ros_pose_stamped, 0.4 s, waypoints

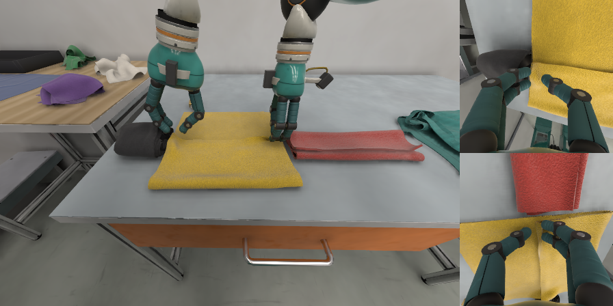R 495 -112 185, -12 1 -99, -99 0 12, 15, tips 0 -17 145, 12 16 147, -12 16 147. L 475 117 218, -1 25 -97, 2 -97 -25, 16, tips 0 17 145, 12 -16 146, -12 -16 147. Base. Head 0 43. Camera 191 0 399, 73 0 -68, 0 -100 0
right_pose: {position: {x: 0.4951, y: -0.1121, z: 0.1846}, orientation: {x: 0.707, y: -0.705, z: -0.048, w: 0.039}}
right_gripper: {position: 0.0153}
right_thumb: {thumb_x: 0.0000, thumb_y: -0.0167, thumb_z: 0.1454}
right_index: {index_x: 0.0115, index_y: 0.0158, index_z: 0.1466}
right_middle: {middle_x: -0.0115, middle_y: 0.0157, middle_z: 0.1467}
left_pose: {position: {x: 0.4750, y: 0.1168, z: 0.2179}, orientation: {x: -0.992, y: -0.009, z: 0.002, w: 0.128}}
left_gripper: {position: 0.0161}
left_thumb: {thumb_x: 0.0000, thumb_y: 0.0169, thumb_z: 0.1452}
left_index: {index_x: 0.0115, index_y: -0.0164, index_z: 0.1464}
left_middle: {middle_x: -0.0115, middle_y: -0.0163, middle_z: 0.1466}
base: {forward: 0.0000, left: 0.0000, turn_left: 0.000}
head: {pan: -0.001, tilt: 0.749}

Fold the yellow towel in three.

right_pose: {position: {x: 0.5319, y: -0.1126, z: 0.1899}, orientation: {x: 0.708, y: -0.706, z: -0.007, w: -0.001}}
right_gripper: {position: 0.0154}
right_thumb: {thumb_x: 0.0000, thumb_y: -0.0173, thumb_z: 0.1459}
right_index: {index_x: 0.0115, index_y: 0.0156, index_z: 0.1465}
right_middle: {middle_x: -0.0115, middle_y: 0.0159, middle_z: 0.1466}
left_pose: {position: {x: 0.5049, y: 0.1144, z: 0.2563}, orientation: {x: -0.984, y: -0.162, z: -0.009, w: 0.071}}
left_thumb: {thumb_x: 0.0000, thumb_y: 0.0173, thumb_z: 0.1451}
left_index: {index_x: 0.0115, index_y: -0.0171, index_z: 0.1465}
left_middle: {middle_x: -0.0115, middle_y: -0.0163, middle_z: 0.1463}
base: {forward: 0.0000, left: -0.0002, turn_left: 0.000}
head: {pan: -0.001, tilt: 0.747}
